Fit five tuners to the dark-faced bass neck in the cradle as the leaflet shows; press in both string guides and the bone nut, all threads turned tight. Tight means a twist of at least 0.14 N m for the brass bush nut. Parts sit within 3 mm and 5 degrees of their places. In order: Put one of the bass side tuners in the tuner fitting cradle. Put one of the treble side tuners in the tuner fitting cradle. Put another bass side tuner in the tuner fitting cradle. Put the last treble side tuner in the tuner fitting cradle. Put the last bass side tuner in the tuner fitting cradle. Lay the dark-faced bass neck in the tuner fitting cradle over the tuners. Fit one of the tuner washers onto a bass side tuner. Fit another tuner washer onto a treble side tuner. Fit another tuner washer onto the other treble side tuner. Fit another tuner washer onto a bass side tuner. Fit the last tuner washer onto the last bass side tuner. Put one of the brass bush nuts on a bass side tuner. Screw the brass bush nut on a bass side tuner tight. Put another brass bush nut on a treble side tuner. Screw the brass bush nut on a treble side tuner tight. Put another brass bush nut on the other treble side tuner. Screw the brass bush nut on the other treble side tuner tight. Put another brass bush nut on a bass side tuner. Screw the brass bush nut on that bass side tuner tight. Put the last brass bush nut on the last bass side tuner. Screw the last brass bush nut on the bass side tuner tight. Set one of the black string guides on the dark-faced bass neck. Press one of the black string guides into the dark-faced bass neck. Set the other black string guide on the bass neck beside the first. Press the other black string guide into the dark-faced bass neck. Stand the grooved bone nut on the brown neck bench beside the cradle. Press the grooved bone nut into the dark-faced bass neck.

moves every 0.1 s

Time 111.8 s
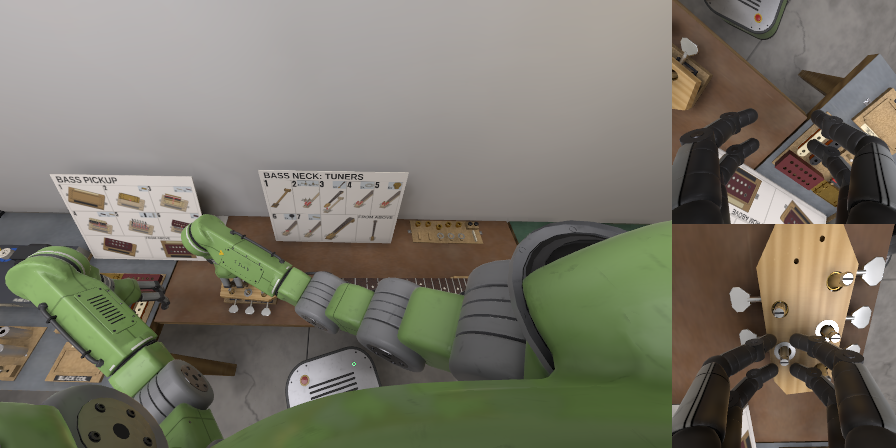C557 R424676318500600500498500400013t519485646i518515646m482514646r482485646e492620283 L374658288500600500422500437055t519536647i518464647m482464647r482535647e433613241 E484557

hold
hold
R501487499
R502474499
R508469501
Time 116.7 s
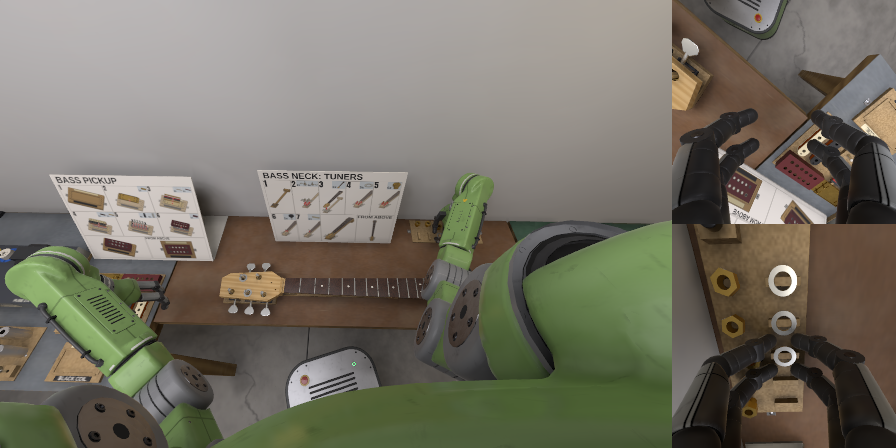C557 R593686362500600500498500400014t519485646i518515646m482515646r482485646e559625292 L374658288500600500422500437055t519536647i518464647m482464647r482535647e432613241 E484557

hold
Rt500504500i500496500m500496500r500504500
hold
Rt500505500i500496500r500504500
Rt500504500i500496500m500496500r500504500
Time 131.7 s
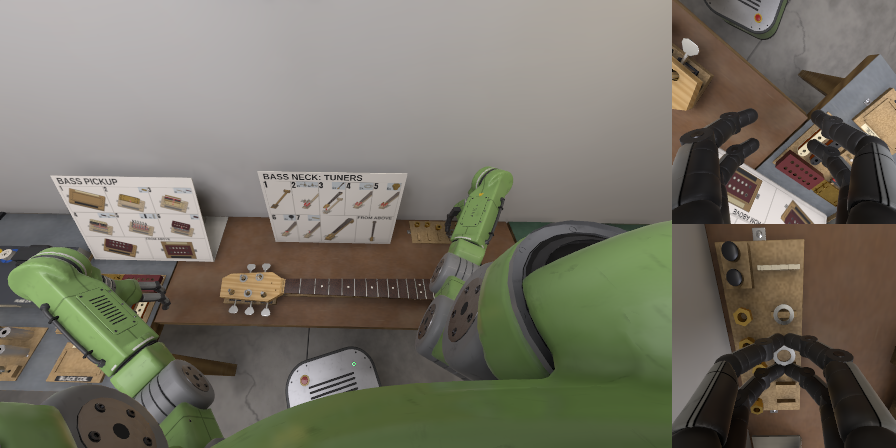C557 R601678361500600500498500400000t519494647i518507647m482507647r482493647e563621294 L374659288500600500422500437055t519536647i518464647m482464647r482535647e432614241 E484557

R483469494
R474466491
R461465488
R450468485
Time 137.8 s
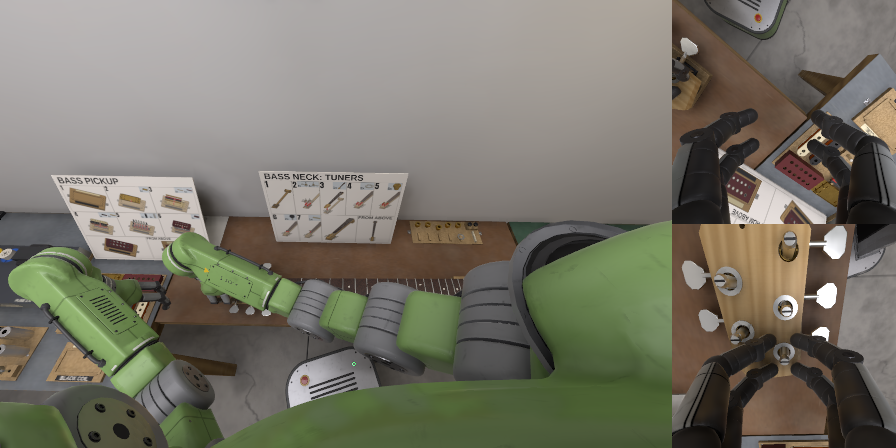C557 R417678307500600500498500400013t519485647i518515647m482515647r482485647e489619278 L374659288500600500422500437055t519536647i518464647m482464647r482535647e433614241 E484557

R501487499
R503475500
R508469501
R516471503
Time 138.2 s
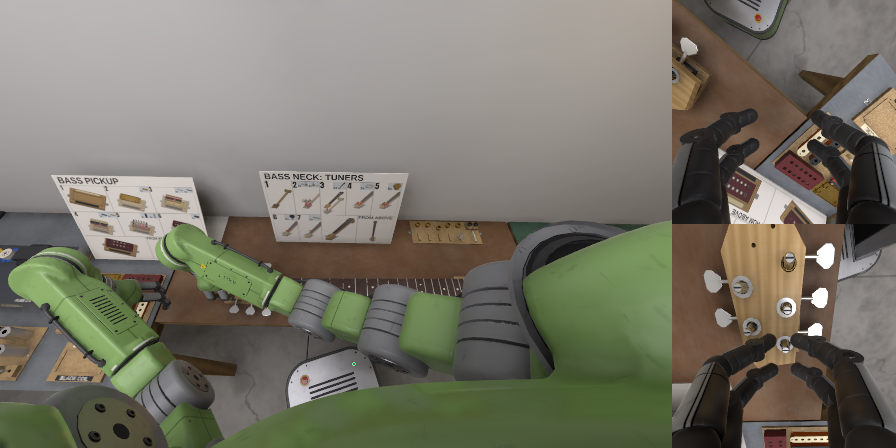C557 R419668308499600500498500400014t519485647i518515647m482515647r482485647e490619278 L374659288500600500422500437055t519536647i518464647m482464647r482535647e433614241 E484557

R530479507
R545488512
R557495515
R562497517
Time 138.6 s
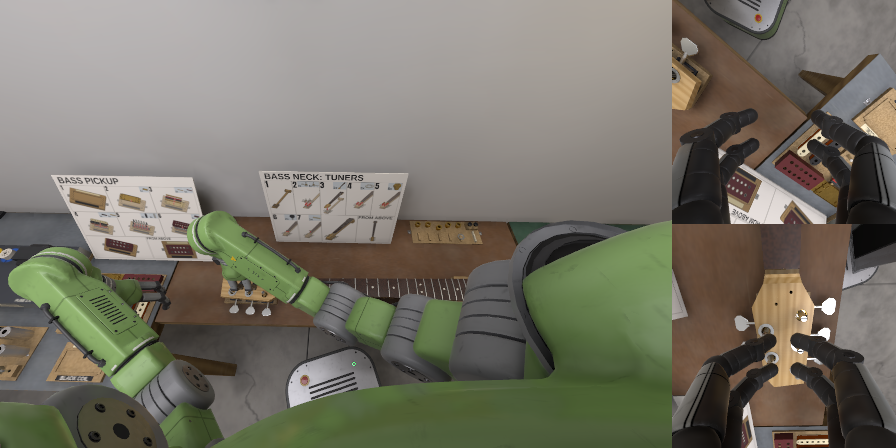C557 R438663313499600500498500400014t519485647i518515647m482515647r482485647e501624278 L374659288501600500422501437055t519536647i518464647m482464647r482535647e433614241 E484557

R563498517
R564498517
R564498517
R564498517
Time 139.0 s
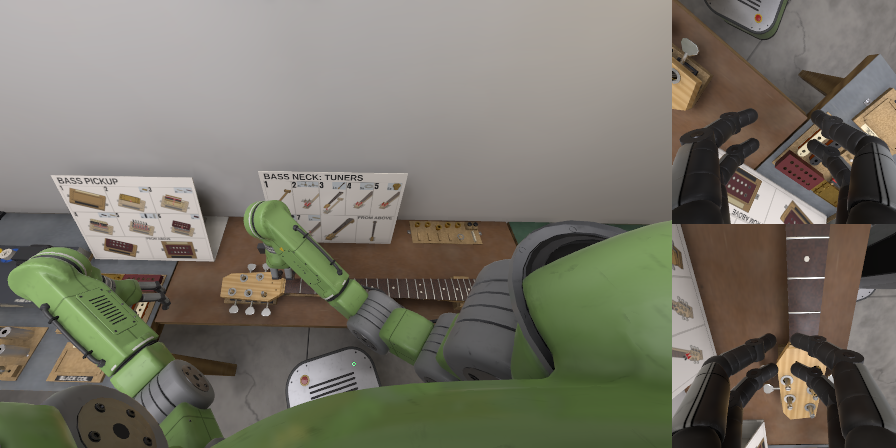C557 R464662320499600500498500400014t519485647i518515647m482515647r482485647e518628275 L374659288501600500422501437055t519536647i518464647m482464647r482535647e432614241 E484557

R563498517
R564499517
R565499517
R564498517
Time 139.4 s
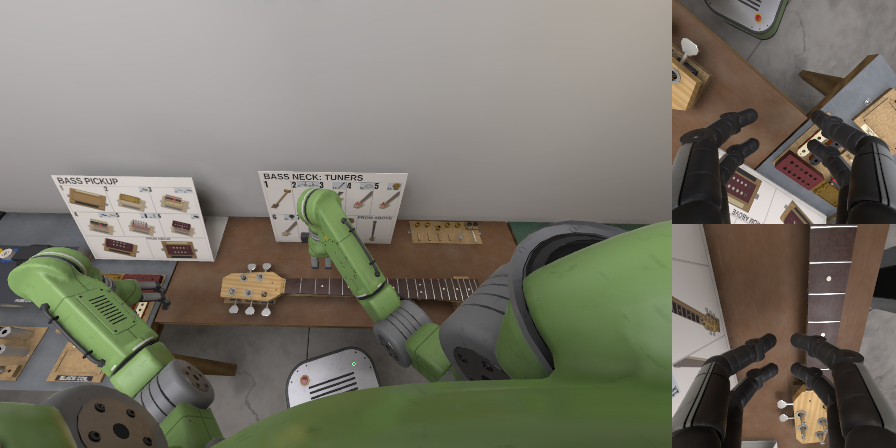C557 R490661328499600500498500400014t519485647i518515647m482515647r482485647e532627270 L374659288501600500422501437055t519536647i518464647m482464647r482535647e432614241 E484557

R564498517
R564498517
R564498516
R564498516
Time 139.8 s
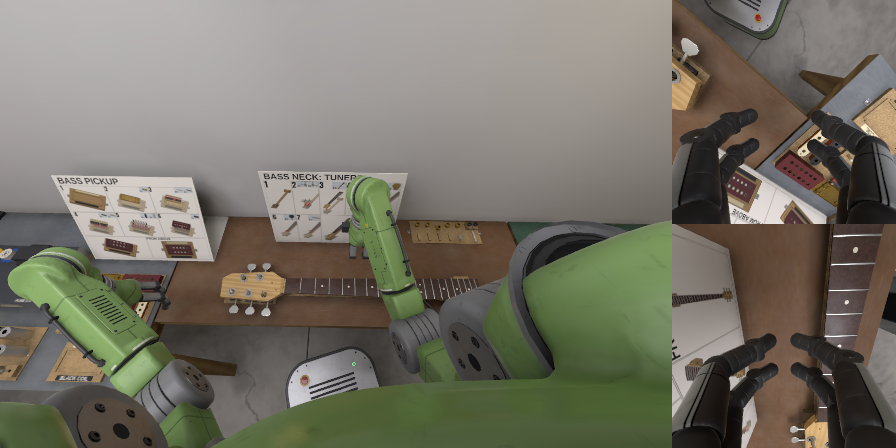C557 R513660334499600500498500400014t519485647i518515647m482515647r482485647e538625266 L374659288500600500422500437055t519536647i518464647m482464647r482535647e432614241 E484557

R564498517
R564498517
R564498517
R564497517
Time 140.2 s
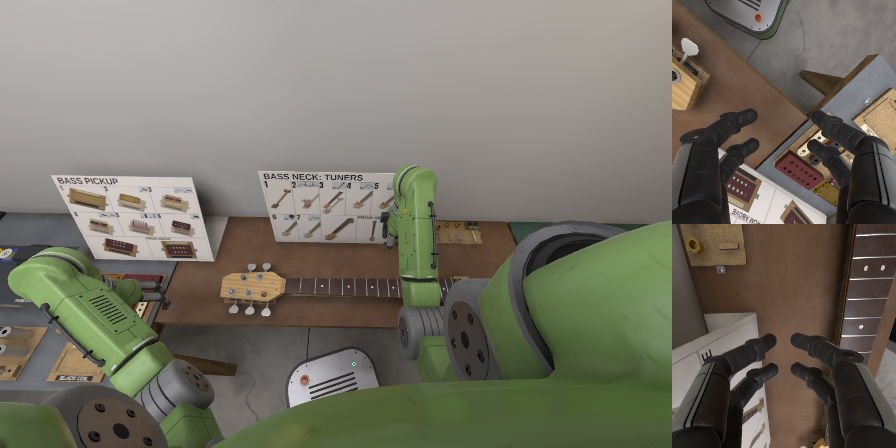C557 R543660343499600500498500400014t519485647i518515647m482515647r482485647e541622269 L374659288500600500422500437055t519536647i518464647m482464647r482535647e432614241 E484557

R564498517
R565499517
R564502516
R564504516
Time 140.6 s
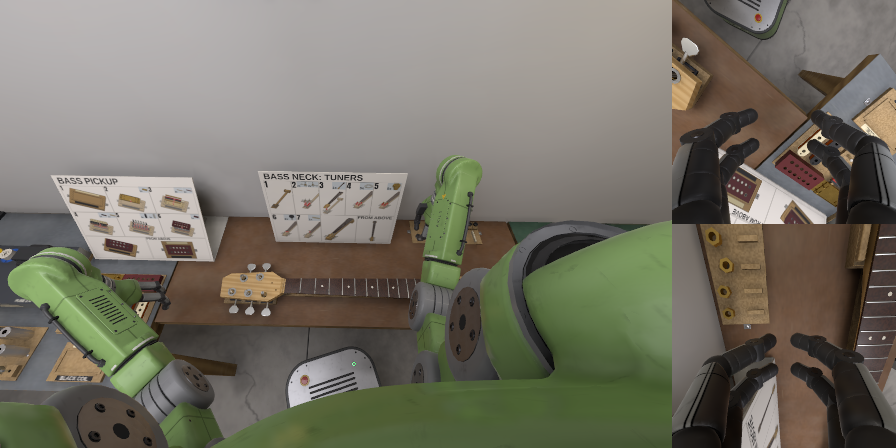C557 R570660350499600499498499400014t519485647i518515647m482515647r482485647e547620278 L374659288500600500422500437055t519536647i518464647m482464647r482535647e432614241 E484557

R563509516
R562515516
R560522515
R557526514
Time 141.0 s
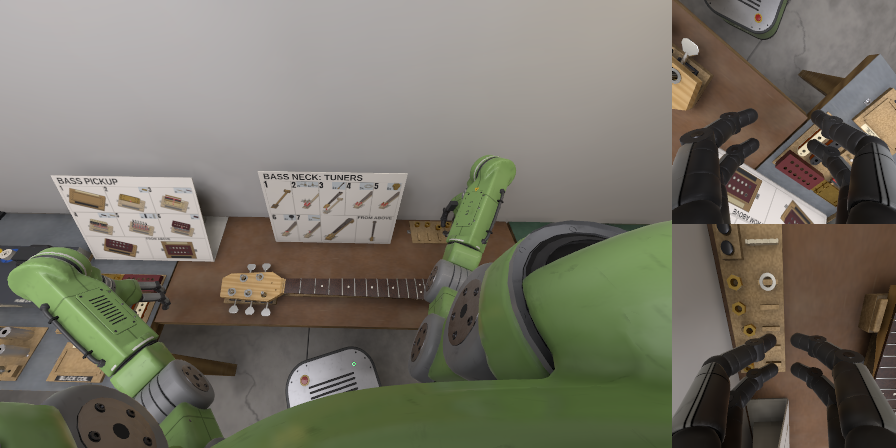C557 R595668357499600499498499400014t519485647i518515647m482515647r482485647e558619289 L374659288500600500422500437055t519536647i518464647m482464647r482535647e432614241 E484557

R550530512
R541531510
R529527507
R519520504
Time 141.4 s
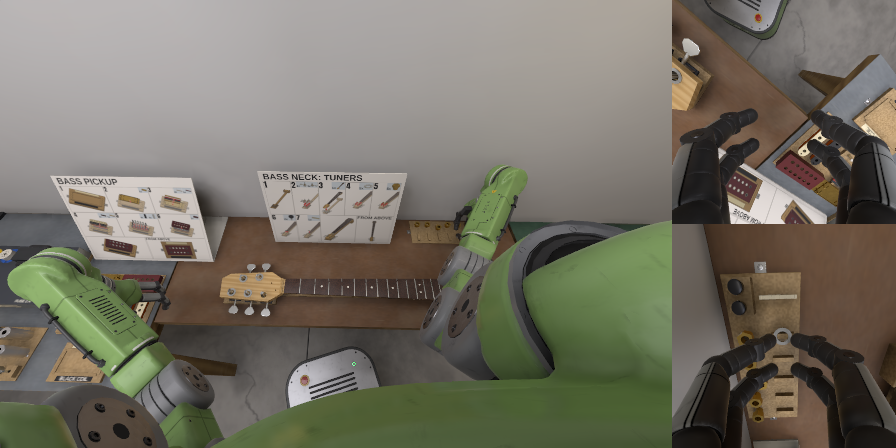C557 R610680361499600499498499400014t519485647i518515647m482515647r482485647e567619297 L374659288500600500422500437055t519536647i518464647m482464647r482535647e431614241 E484557

R510511501
hold
hold
hold
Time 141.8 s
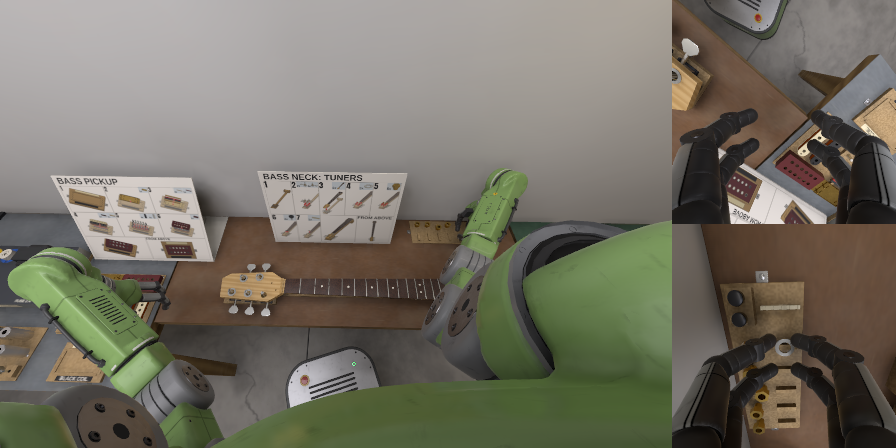C557 R612682361500600500498500400014t519485647i518515647m482515647r482485647e569619297 L374659288500600500422500437055t519536647i518464647m482464647r482535647e432614241 E484557

hold
hold
hold
R499499499
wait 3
R499504498
R499509498
